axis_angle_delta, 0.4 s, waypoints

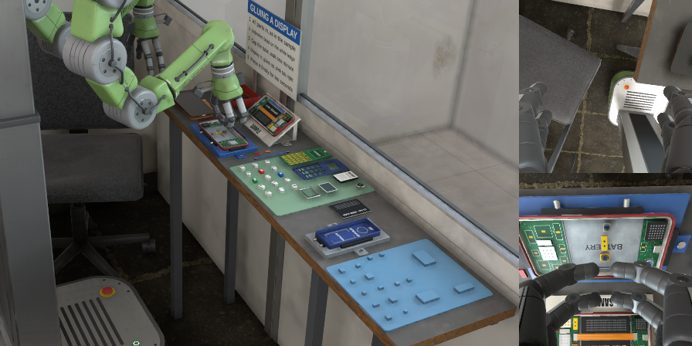R 452 -64 37, 17 0 -98, -1 100 0, 11, tips 18 -13 131, 18 13 131, -18 13 131, -18 -13 130. L 352 314 78, 0 0 -100, 12 -99 0, 126, tips 18 74 147, 18 -74 147, -18 -74 147, -18 74 147. Base. Camera -405 -1746 961, 43 76 -49, 88 -47 5

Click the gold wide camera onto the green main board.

right position: 0.0 -0.1 -0.5; gripper: 1.1; thumb: 0.0 0.0 0.0; index: 0.0 0.1 0.0; middle: 0.0 0.1 0.0; ring: 0.0 -0.1 0.0
left position: 0.0 0.0 0.0
base: 0.0 0.0 0.0
